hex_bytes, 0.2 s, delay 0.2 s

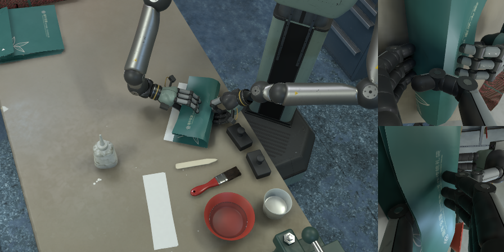R 86 1379 996, 93 32 -17, 31 -95 -6, 1, tips 0 -11 145, 23 11 147, 0 8 143, -23 11 147. L 142 1377 983, -70 70 14, -68 -72 14, 4, tips 0 -23 107, 23 -44 147, 0 -45 147, -23 -46 147. Camera 1425, 4 83 55, 100 -5 0

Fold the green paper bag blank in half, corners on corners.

8027CC818800800800FFF800800800800800800800800800800800800800800800800800800F8B8007FF811800800800800800800800800800
